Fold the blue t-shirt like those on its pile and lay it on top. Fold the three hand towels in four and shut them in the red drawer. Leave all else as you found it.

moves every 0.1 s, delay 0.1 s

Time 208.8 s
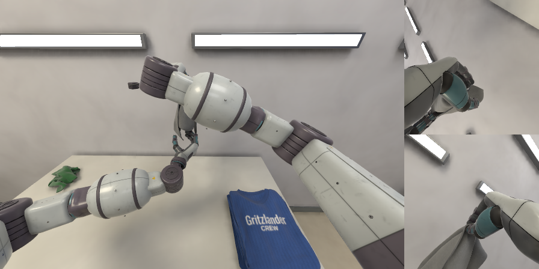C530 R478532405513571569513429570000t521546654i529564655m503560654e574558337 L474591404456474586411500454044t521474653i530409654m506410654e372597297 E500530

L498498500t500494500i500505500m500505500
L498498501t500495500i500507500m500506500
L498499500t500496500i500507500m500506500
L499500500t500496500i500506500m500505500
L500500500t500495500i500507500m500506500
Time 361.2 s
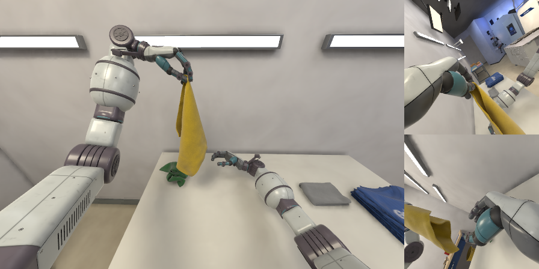C530 R523634407412483455455500589042t521527653i530589655m506589655e593631297 L483522394553585495416553509000t527429648i529413654m507451648e418574332 E500530

hold
hold
hold
hold
hold
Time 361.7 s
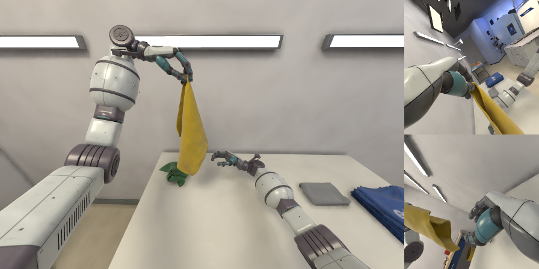C530 R523634407412483455455500589042t521527653i530589655m506589655e593631297 L483522394553585495416553509000t527429648i529413654m507451648e418574332 E500530

hold
hold
hold
hold
hold
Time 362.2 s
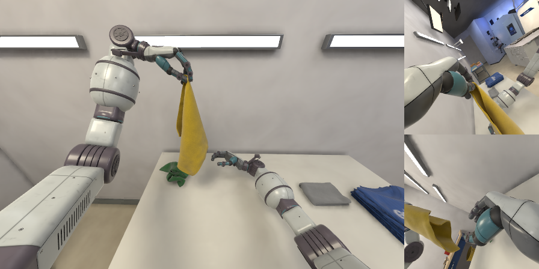C530 R523634407412483455455500589042t521527653i530589655m506589655e593631297 L483522394553585495416553509000t527429648i529413654m507451648e418574332 E500530

hold
hold
hold
hold
hold
hold
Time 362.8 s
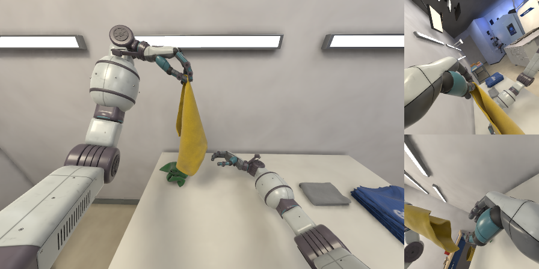C530 R523634407412483455455500589042t521527653i530589655m506589655e593631297 L483522394553585495416553509000t527429648i529413654m507451648e418574332 E500530

hold
hold
hold
hold
hold
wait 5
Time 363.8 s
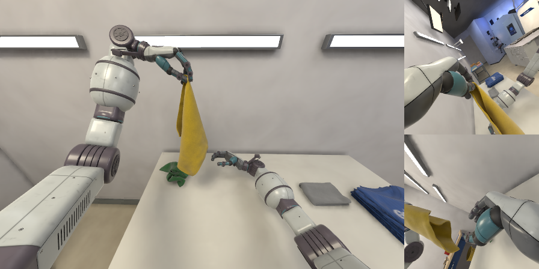C530 R523634407412483455455500589042t521527653i530589655m506589655e593631297 L483522394553585495416553509000t527429648i529413654m507451648e418574332 E500530

hold
hold
hold
hold
hold
R498502494500503501500
